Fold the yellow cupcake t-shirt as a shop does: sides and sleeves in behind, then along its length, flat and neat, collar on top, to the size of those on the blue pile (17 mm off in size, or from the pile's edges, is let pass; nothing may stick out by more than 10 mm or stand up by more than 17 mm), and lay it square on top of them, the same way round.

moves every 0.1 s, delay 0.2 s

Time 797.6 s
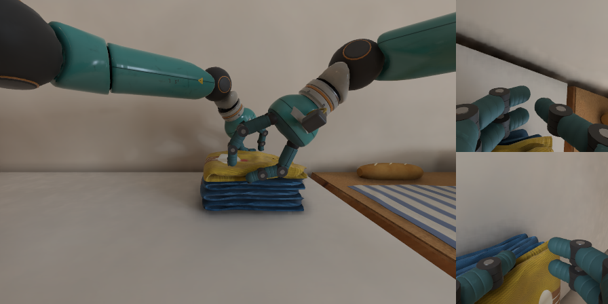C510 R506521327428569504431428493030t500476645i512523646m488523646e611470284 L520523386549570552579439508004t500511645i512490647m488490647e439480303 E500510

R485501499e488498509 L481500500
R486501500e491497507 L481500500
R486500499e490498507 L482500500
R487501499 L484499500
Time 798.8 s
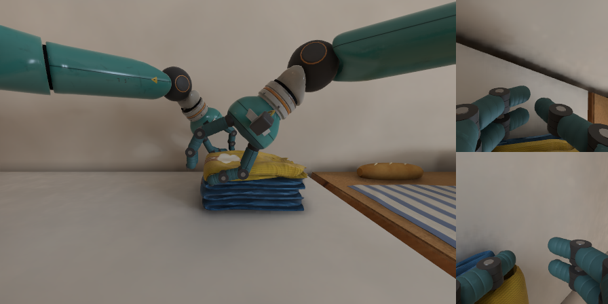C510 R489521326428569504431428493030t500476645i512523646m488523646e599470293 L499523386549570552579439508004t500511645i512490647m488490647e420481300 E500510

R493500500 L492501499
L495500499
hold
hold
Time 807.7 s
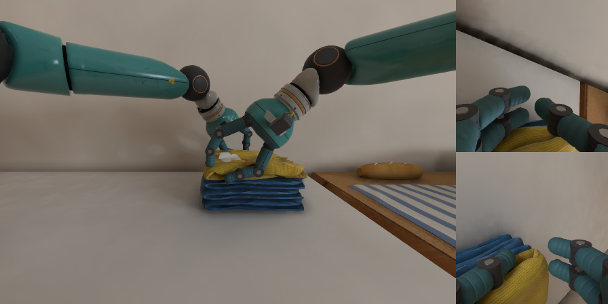C510 R497522331428569504431428493030t500476646i512523646m488523646e603471290 L510523382549570552579439508004t500511645i512490647m488490647e426481302 E500510

R499500503 L500500498
R500500502
hold
hold
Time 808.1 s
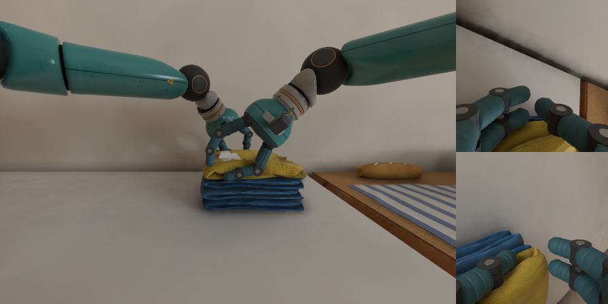C510 R497522332428569504431428493029t500477646i512523646m488523646e603472291 L510524380549570552579439508004t500511645i512490647m488490646e425481302 E500510

Rt500498500
hold
Lm500499501
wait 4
Lm500501500
hold
hold
R500500495 L500500504
R500500491 L499500509
R501499489 L499499510
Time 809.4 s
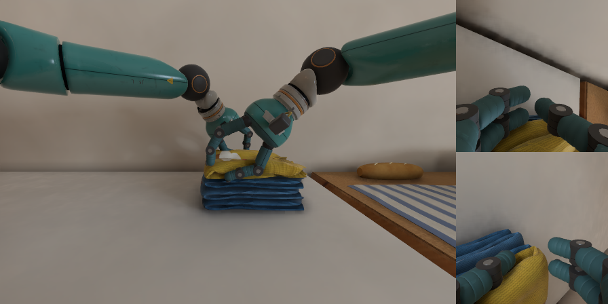C510 R497522332428569504431428493030t500476645i512523646m488523646e603472291 L510523380549570552579439508004t500511645i512490647m488490647e425481302 E500510

R502499490t500501500 L500499509t500504500i500496500m500496500
R502498493 L500499507t500508500i500492500m500492500
R502497495 L500498504
R503493496 L500496502
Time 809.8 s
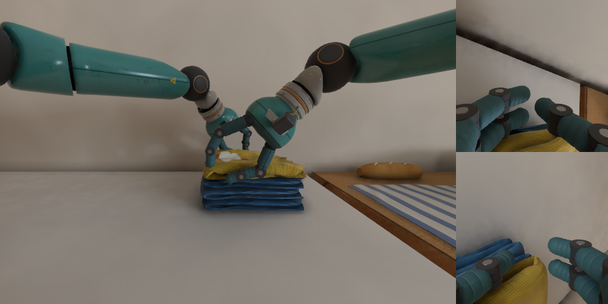C510 R497521328428569504431428493031t500475645i512523646m488523646e605471289 L510523384549570552579439508005t500512645i512490647m488490647e427481302 E500510

R505490498 L500493501
R507487498e505492496 L500490500
R507485498e506490495 L500488500e499490501
R508484498e507492494 L500485500
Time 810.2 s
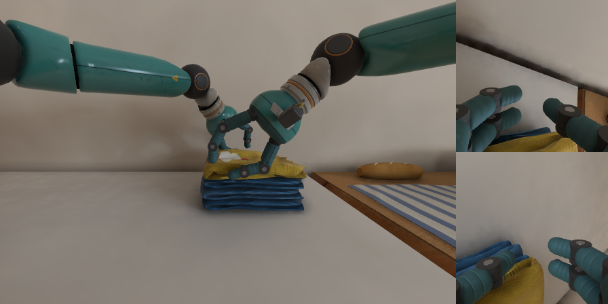C510 R499518326428569504431428493030t500476645i512523646m488523646e606469288 L510521385549570552579439508019t500519645i512483647m488483647e428480302 E500510

R509485499e508493493 L500483500
R510489499e508494493 L501484500
R511491499500500499500 L501485500t500504500i500496500m500496500
R511492499 L501486499500500502500t500512500i500488500m500488500
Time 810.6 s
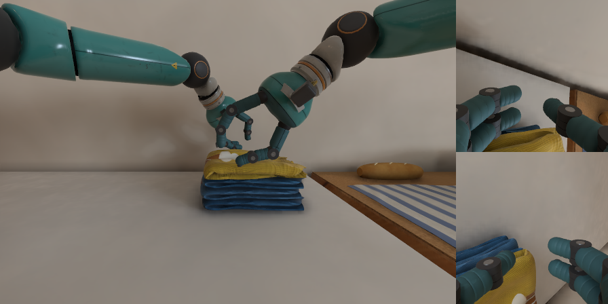C510 R503511326428569504431428493030t500476645i512523646m488523646e610465285 L510514385549570552579439508020t500519645i512482647m488482647e428475303 E500510

R512492499501500499500 L501485499500500505500t500520500i500480500m500480500
R513493498501501498500 L502485498500500506500t500525500i500475500m500474500
R515493499 L501486496500499506500t500527500i500472500m500472500
R516492499500500498500 L501486495500499506500t500522499i500477499m500477499
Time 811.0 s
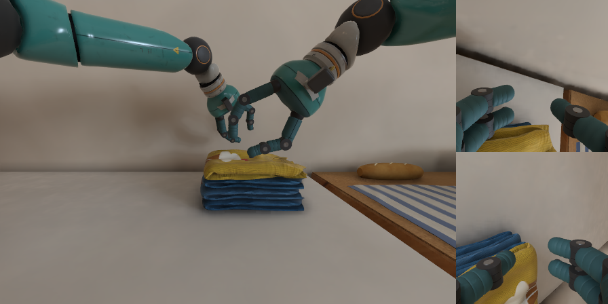C510 R507508325429570505430429492030t500476645i512523646m488523646e613463282 L510509385547571552581441508040t500530646i512472647m488473647e429472303 E500510

R516493499500500498500 L501486495500500506500t500513499m500486499
R517493499501501498500 L501486494500500506500t500506500
R518494499 L502486493500500506500t500502500
R519494499501500499500 L502485491500500506500
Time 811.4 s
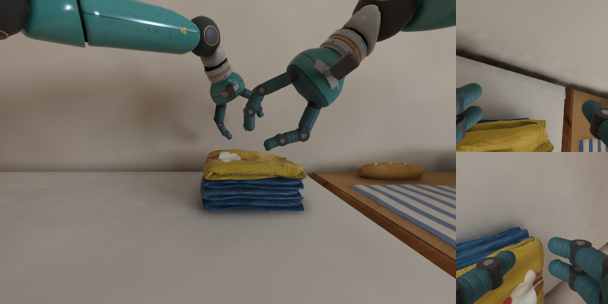C510 R514505325431572506428431493030t500476645i512523646m488523646e616461278 L510503383540575552585449508096t500557645i512444647m488444647e432466303 E500510

R519494499501500498500e509492489 L502486491500500506500
R519494499 L501486491501499507500
R519495499500501498500 L501487490500499507500
R520496500501501498500 L501486490500500506500
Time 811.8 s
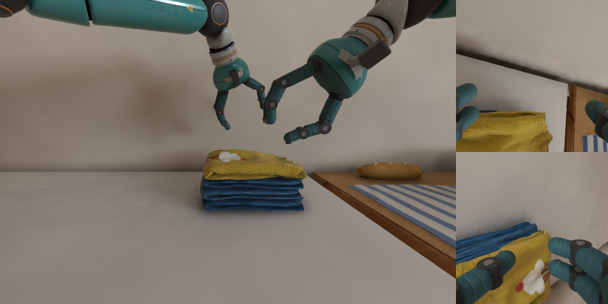C510 R522502324433574508426433492030t500476645i512523646m488523646e621458273 L511496380533578553590457508099t500559645i512442646m488442647e434460303 E500510

R519495500501501498500 L502487491500500506500
R519496500 L501488491500500506500
R519497500501500498500 L501488491500500506500
R519497499501500498500 L501489492500499506500
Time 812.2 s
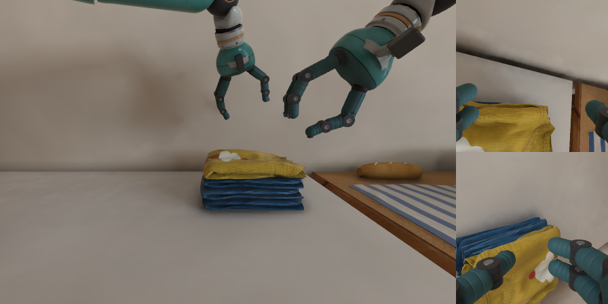C510 R531500324435575509424435493030t500476645i512523646m488523646e624457268 L511490376525581553593466509100t500559645i512442646m488442647e437455302 E500510

R518497500 L501489492500499506500t500503500i500497500m500497500
R518498500500501499500 L500490492500501506500t500512500i500489500m500488500
R517498500501501498500 L500490492500502506500t500513501i500489501m500489501
R516498500 L501491493500502505500t500509501i500489500m500489500
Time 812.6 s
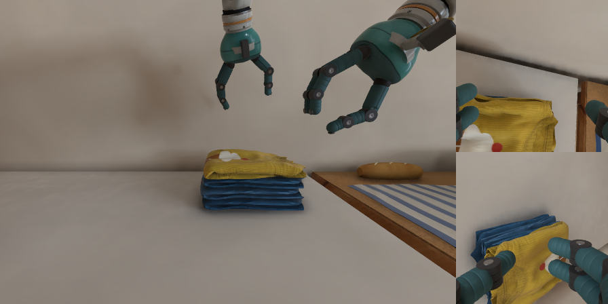C510 R539499324436576510423437492030t500476645i512523646m488523646e627456263 L511485372517583554596474510101t500559645i512442646m488442647e440450301 E500510

R515498500501500499500 L501491493500502505500t500506500i500493500m500493500
R515499501500500499500 L500492494500502505500
R515499502500501498500 L500492494500501505500t500503499
R514499502501501498500 L500493494500501505500
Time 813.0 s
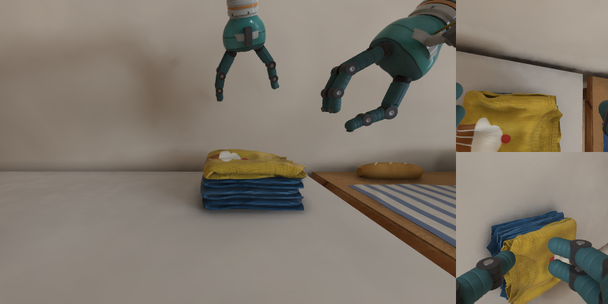C510 R547498324438578512422439492030t500476645i512523646m488523646e629455258 L511481369512584553598482507126t500572646i512428647m488428647e442446300 E500510

R514498502 L500493493500502504500
R514499502 L500493493500502504500
R513500502501500499500e502495493 L500494494500501504500
R512500502 L501495495500501504500
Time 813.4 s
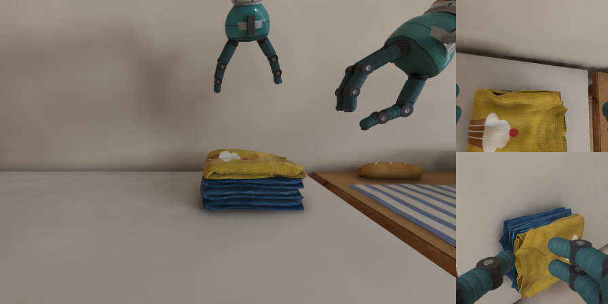C510 R553497325440579513420440492030t500476645i512523646m488523646e631454255 L511478366507584553599489504126t500575645i512426647m488425647e443443299 E500510

R511498502 L501494495500502504500
R511500501500501499500 L501495495500502503500
R510500502 L500496495500501503500
R510500502501500499500 L500496496500501503500
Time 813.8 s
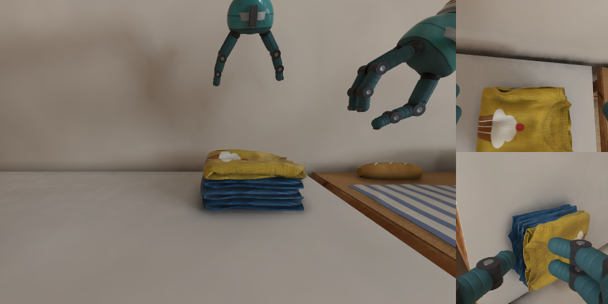C510 R559497326440579514420441492030t500476645i512523646m488523646e631453253 L512475363503585553600495502126t500575645i512426647m488425647e445441298 E500510

R509500502 L500496496500501503500
R505500501
hold
hold
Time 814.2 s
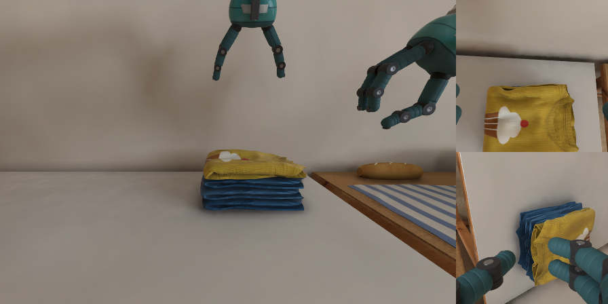C510 R563497327442580515419442492030t500476645i512523646m488523646e632453251 L512474361500585553600499500126t500575645i512426647m488425647e446439298 E500510

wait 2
L500502501499500499500t500491500i500508500m500509500
L500504501498500498500t500487500i500512500m500513500
L500506501498499497500t500488500i500511500
L499506502497499496500t500491499i500510499m500510499
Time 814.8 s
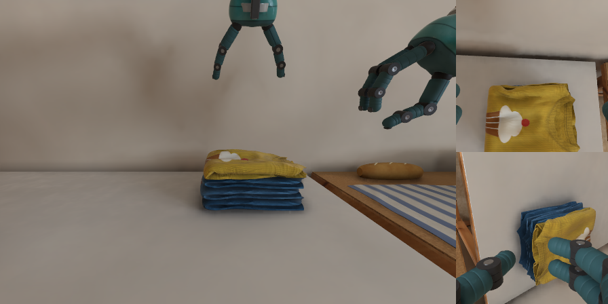C510 R563497327442580515419442492030t500476645i512523646m488523646e632453251 L511474361501585553600499500126t500573646i512428647m488428647e446440298 E500510

L499507502497500496500t500494500i500511500m500511500
L499507502497500496500t500494500i500511500m500511500
L500508502497499496500t500494500i500512500m500512500
L500508502497499496500t500493500i500511500m500511500
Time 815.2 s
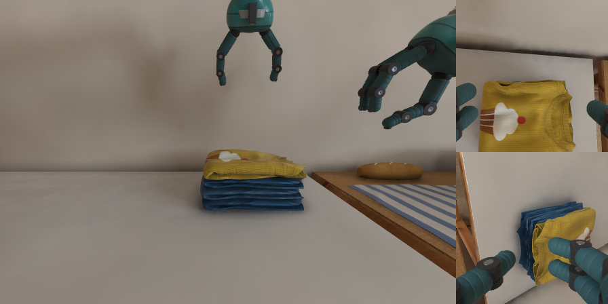C510 R563497327442580515419442492030t500476645i512523646m488523646e632453251 L511476362505587549600494501099t500559645i512443647m488443647e445442299 E500510

L499509502496499496500t500493500i500512500m500511500
L499509502496499495500t500492500i500512500m500512500
L499509502496499495500t500492500i500511500m500511500
L499510502496500495500t500491500i500505500m500505500
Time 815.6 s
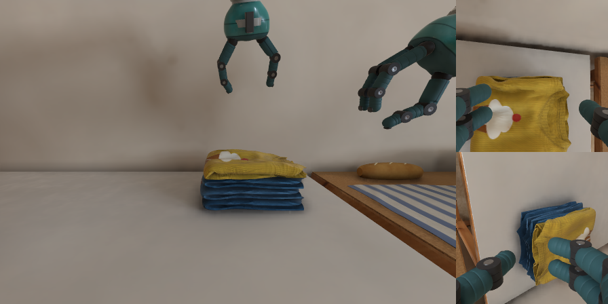C510 R563497327442580515419442492030t500476645i512523646m488523646e632453251 L511480363509589545599488503078t500552646i512456647m488456647e443444300 E500510

L499510503496500495500t500491500i500504500m500504500
L499510503496499495500t500490500
L498511502496499495500t500497499i500505499m500505499
L498511503495499494500t500498500i500501500m500501500
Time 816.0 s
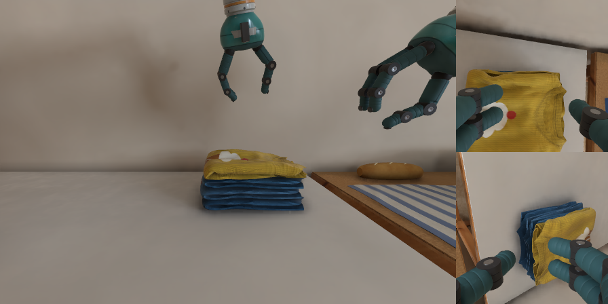C510 R563497327442580515419442492030t500476645i512523646m488523646e632453251 L511484364516591539598481504059t500542646i512466647m488465647e441448301 E500510

L499512503495499494500t500496500i500502500m500503500
L499512503496499494500t500491499i500506499m500506499
L499512503496500494500t500495500i500505500m500505500
L498511503496501494500t500495500i500505500m500505500
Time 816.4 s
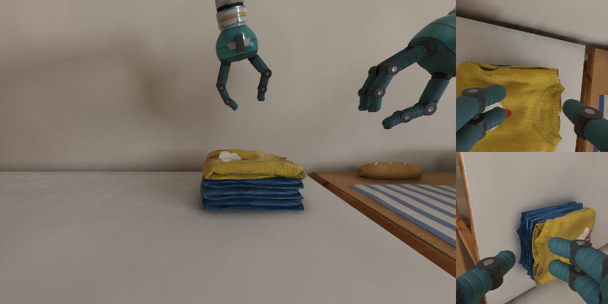C510 R563497327442580515419442492030t500476645i512523646m488523646e632453251 L511489365523591533596473508051t500536645i512468647m488468647e439452302 E500510

L498511503496502494500t500496501i500504501m500504501
L498511504497502494500i500504500m500504500
L498511504497502494500t500495500i500505500m500505500
L497511504496502493500t500495500i500505500m500505500
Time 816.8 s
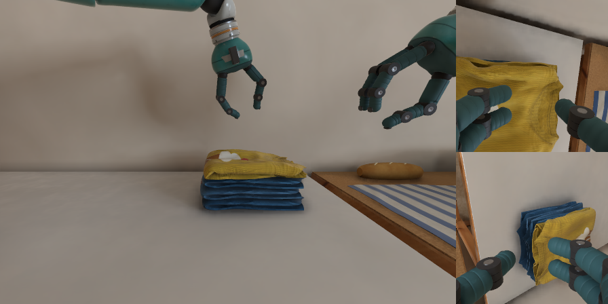C510 R563497327442580515419442492030t500476645i512523646m488523646e632453251 L510494366532591528593465509038t500529645i512474646m488474647e436457303 E500510

L498511504496502493500t500495500i500505500m500505500
L498511504497502494500t500495500i500505500m500505500
L499510503497502494500t500495500i500505500m500505500
L498511503497502494500t500495500i500505500m500505500
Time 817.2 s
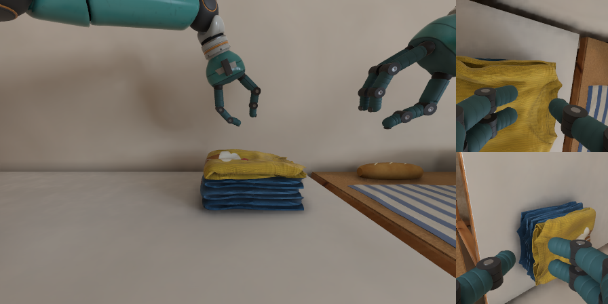C510 R563497327442580515419442492030t500476645i512523646m488523646e632453251 L509499367541589522590456508027t500524646i512480647m488480647e434463303 E500510

L498510503497502494500t500495500i500505500m500505500
L498511503497502495500t500495500i500505500m500505500
L499511502497502495500t500495500i500505500m500505500
L499511502497502495500t500495500i500505500m500505500
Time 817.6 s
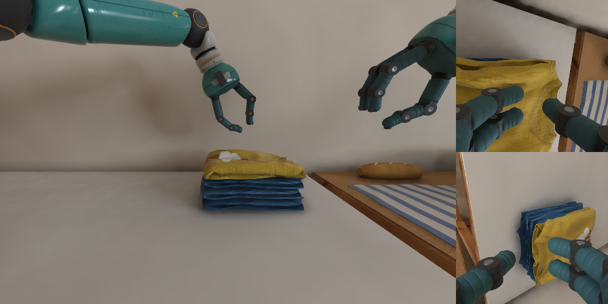C510 R563497327442580515419442492030t500476645i512523646m488523646e632453251 L509504369550585516586449508015t500518646i512485647m488485647e432468303 E500510

L499510502498502495500t500495500i500505500m500505500
L499511502498501495500t500495500i500505500m500505500
L499510501498501495500t500495500i500505500m500505500
L499510501498501496500t500495500
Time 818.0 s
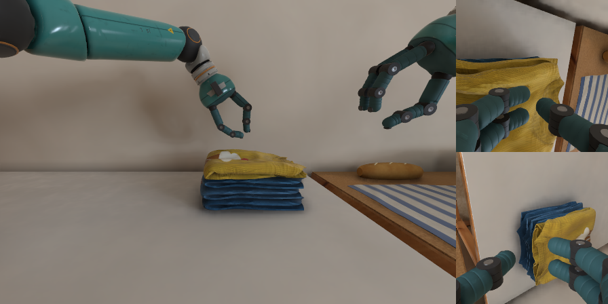C510 R563497327442580515419442492030t500476645i512523646m488523646e632453251 L508508369556582511582443507004t500512646i512491647m488491647e432472303 E500510

L500510500498501498500t500494498i500505498m500505498
L500510500t500488494i500510495m500510495
L500511500t500485492i500513494m500513494
L500510500t500490496i500508497m500508497
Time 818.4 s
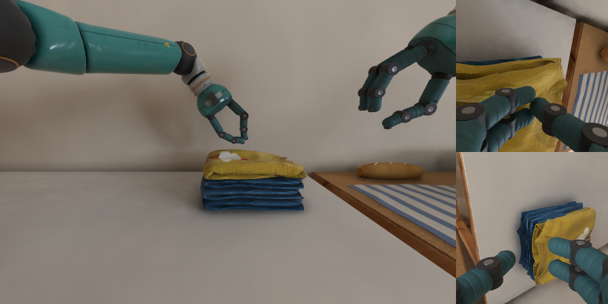C510 R563497327442580515419442492030t500476645i512523646m488523646e632453251 L508513370561579508579439508000t500506645i512495647m488495647e432476303 E500510

L500506500t500498499i500502499m500502499
Lt500501500i500501500m500501500
L500500500t500499500i500501500m500501500
hold
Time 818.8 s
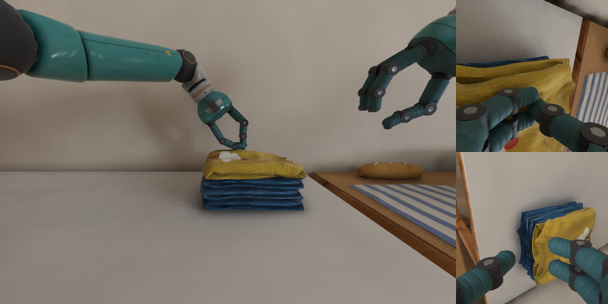C510 R563497327442580515419442492030t500476645i512523646m488523646e632453251 L508517370561579508579439508000t500504645i512498646m488498646e432478303 E500510

Lt500498499
L500501500t500499499i500501499m500501499
L500503500
L500506500t500498499
L500508500t500494497i500505498m500505498
L499509500t500488494i500509496m500510496
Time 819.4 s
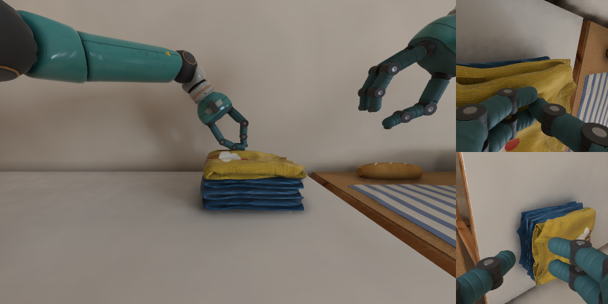C510 R563497327442580515419442492030t500476645i512523646m488523646e632453251 L508517370561579508579439508000t500506645i512497646m488497646e432478303 E500510

L499508500500500499500t500484492i500513494m500513494
L500507500
L500506500
L500505500
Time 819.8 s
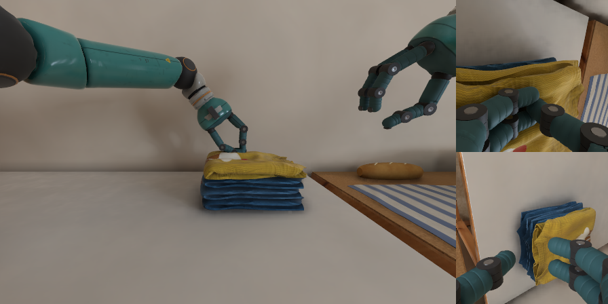C510 R563497327442580515419442492030t500476645i512523646m488523646e632453251 L508521370561579508578438508000t500504644i512498645m488499646e432480303 E500510

hold
hold
hold
hold
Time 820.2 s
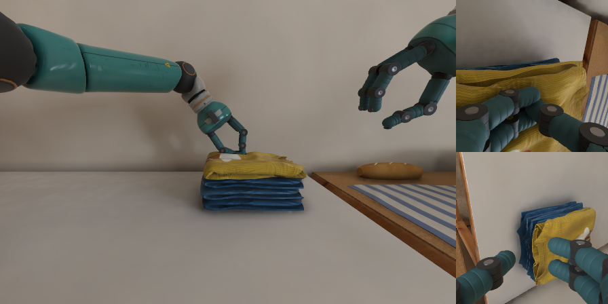C510 R563497327442580515419442492030t500476645i512523646m488523646e632453251 L508523370561579508578438508000t500503644i512499645m488499646e432481303 E500510

hold
hold
L500501500
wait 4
L500501500
L500502500
hold
hold
L500502500
hold
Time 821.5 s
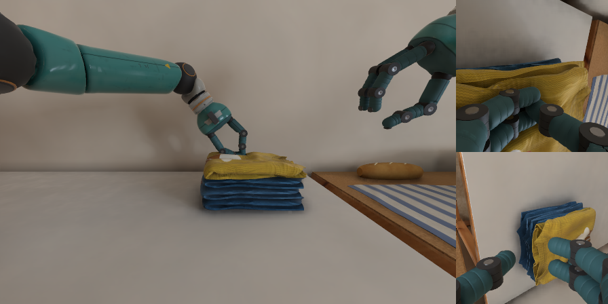C510 R563497327442580515419442492030t500476645i512523646m488523646e632453251 L508523370561579508578438508000t500503644i512499645m488499646e432482303 E500510

hold
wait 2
L500497500
L500494501
L499491501
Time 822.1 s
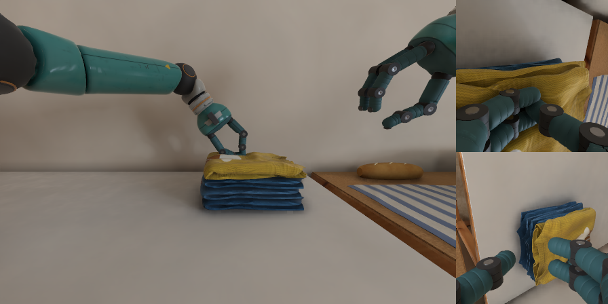C510 R563497327442580515419442492030t500476645i512523646m488523646e632453251 L508523370561579508578438508000t500503644i512499645m488499646e432482303 E500510

L500490500
L499489500
L499490500
L499492500
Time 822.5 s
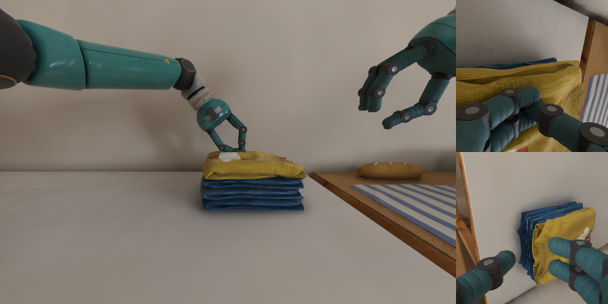C510 R563497327442580515419442492030t500476645i512523646m488523646e632453251 L508520370561579508578438508000t500503644i512499645m488499646e432480303 E500510

L499494500500500501500
L497497500
L494499500t500494497i500504498m500504498
L491501499t500499499i500500499m500500499
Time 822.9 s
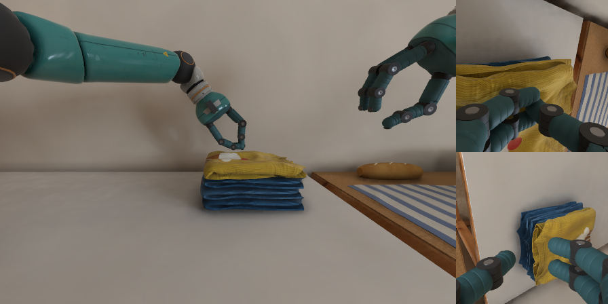C510 R563497327442580515419442492030t500476645i512523646m488523646e632453251 L507516370561579508578438508000t500503644i512499645m488499646e431478303 E500510

L487500499t500502500i500498500m500498500
L485500499t500501500i500499500
L486500499t500499500m500501500
L487500499i500501500m500501500
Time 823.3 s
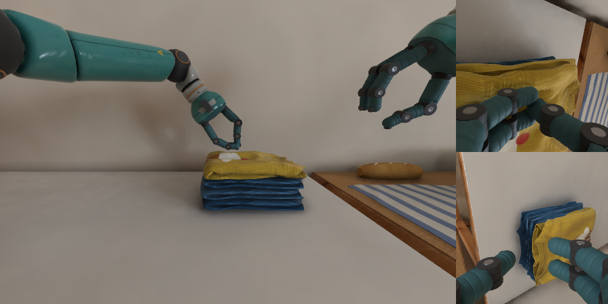C510 R563497327442580515419442492030t500476645i512523646m488523646e632453251 L503516370561579508579439508000t500504644i512497646m488497646e428478302 E500510

L490500499
L493501500
L496503500
L498506500
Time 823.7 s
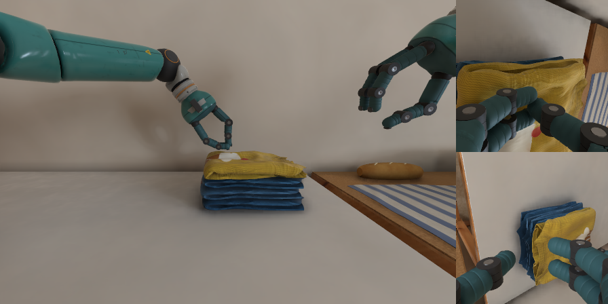C510 R563497327442580515419442492030t500476645i512523646m488523646e632453251 L498516369561579508579439508000t500505645i512496646m488496646e423479302 E500510

L499508500
L499509500
L499510500t500497498i500504499m500504499
L499510500t500490495i500508496m500509496
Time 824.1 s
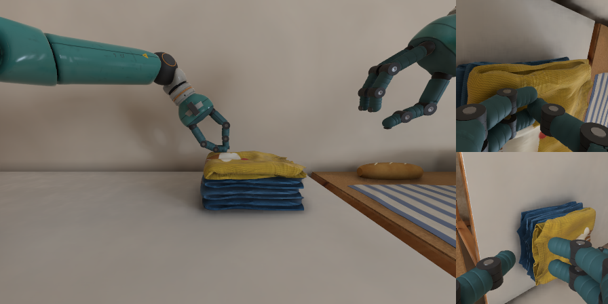C510 R563497327442580515419442492030t500476645i512523646m488523646e632453251 L496519369561579508579439508000t500505645i512497646m488496646e422480301 E500510

L500508500t500485492i500512494m500513494
L500505500i500512494
hold
hold
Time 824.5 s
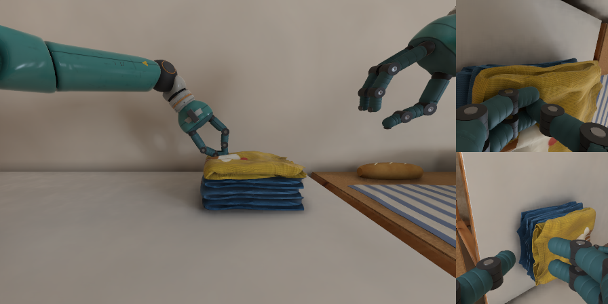C510 R563497327442580515419442492030t500476645i512523646m488523646e632453251 L496522369561579508579439508000t500503644i512498645m488498646e422482301 E500510

hold
hold
L500501500
hold
L500502500
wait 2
L500502500
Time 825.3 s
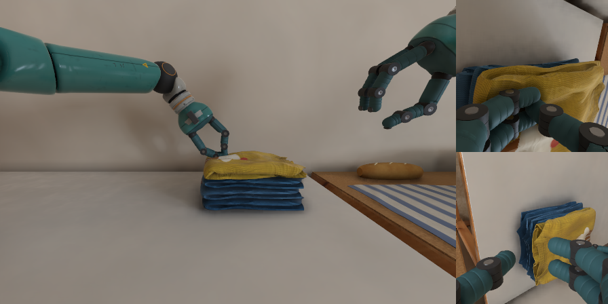C510 R563497327442580515419442492030t500476645i512523646m488523646e632453251 L496523369561579508579439508000t500503644i512499645m488499646e422482301 E500510

hold
hold
hold
L500495500t500488493i500509495m500510495
L501489500t500495497i500502498m500502498
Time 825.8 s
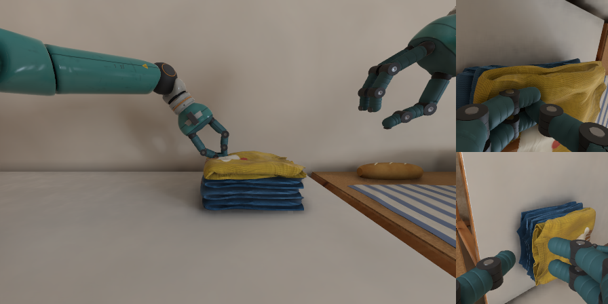C510 R563497327442580515419442492030t500476645i512523646m488523646e632453251 L496524369561579508579439508000t500503644i512499645m488499646e422483301 E500510

L501485500500500499500t500506500i500493500m500493500
L501483500t500507502i500493501m500493501
L500483500t500514502i500486501m500486501
L501483499t500520501i500480501m500480501
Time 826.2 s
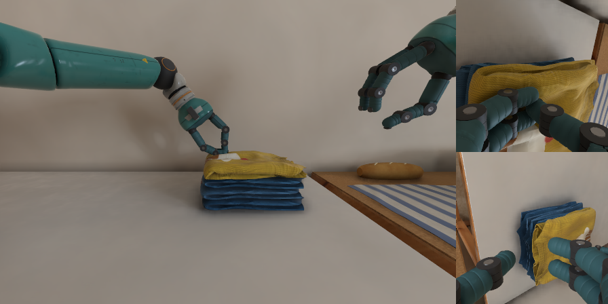C510 R563497327442580515419442492030t500476645i512523646m488523646e632453251 L496520369561579508578439508000t500504644i512497645m488497646e422481301 E500510

L501483499502499503500t500525500i500475500m500475500
L502483499504499505500t500527500i500472500m500472500
L503483498505499506500t500528500i500472500m500472500
L504483497505498507500t500522500i500477500m500477500
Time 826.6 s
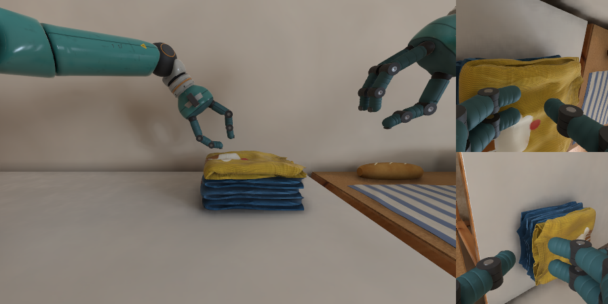C510 R563497327442580515419442492030t500476645i512523646m488523646e632453251 L496512369560580509579439508029t500524645i512478646m488478647e422477301 E500510

L504483497505498508500i500486500
L505483497505498508500
L506483497506498508500
L507484497506498508500
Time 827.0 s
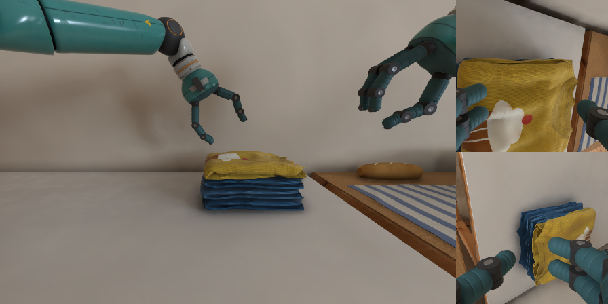C510 R563497327442580515419442492030t500476645i512523646m488523646e632453251 L498505368551584516585448505086t500552646i512449647m488449647e422470302 E500510

L507484497505498508500
L508484496505498508500
L508484496506498508500
L509485496506498508500
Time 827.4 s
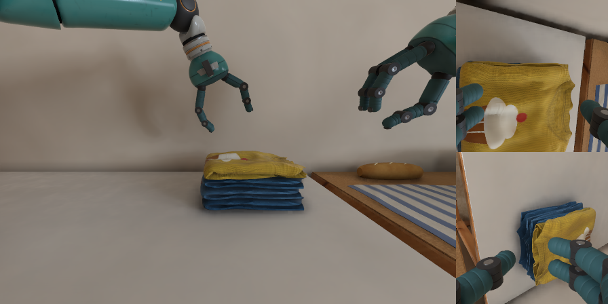C510 R563497327442580515419442492030t500476645i512523646m488523646e632453251 L500498367540588525591458504090t500554646i512447647m488447647e425463302 E500510

L509484496506499508500
L508485496505499508500
L507485496505498507500
L507486496505498507500t500503500i500496500m500497500
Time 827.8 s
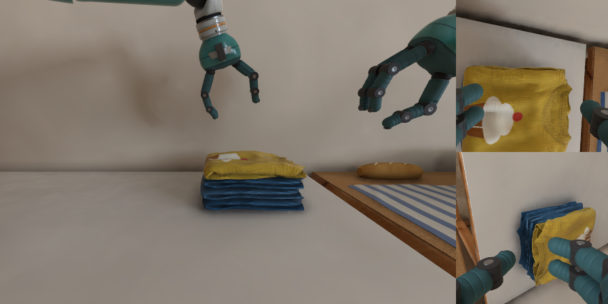C510 R563497327442580515419442492030t500476645i512523646m488523646e632453251 L504491365528590534595469503090t500554646i512447647m488447647e430456302 E500510

L507485496505499508500t500512500i500488500m500488500
L507486497505500508500t500520500i500480500m500482500
L507487497505500507500t500515501i500486501m500487501
L506487497505500506500t500508500i500490499m500490499
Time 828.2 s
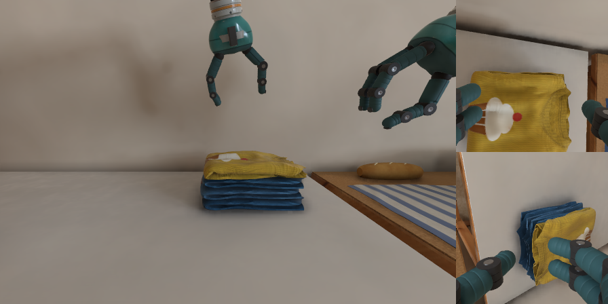C510 R563497327442580515419442492030t500476645i512523646m488523646e632453251 L507484364518589541598479503098t500558646i512443647m488443647e435450301 E500510

L505488497504501506500t500504500i500497500
L505489497503501506500t500502499
L506490497504500506500i500499500m500498500
L505491497504500506500
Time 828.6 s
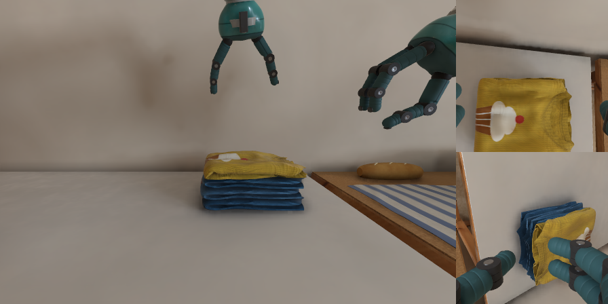C510 R563497327442580515419442492030t500476645i512523646m488523646e632453251 L509479363509588547599489501126t500574646i512427647m488428647e441445300 E500510

L504492498503501505500
L504493498502501504500
hold
hold
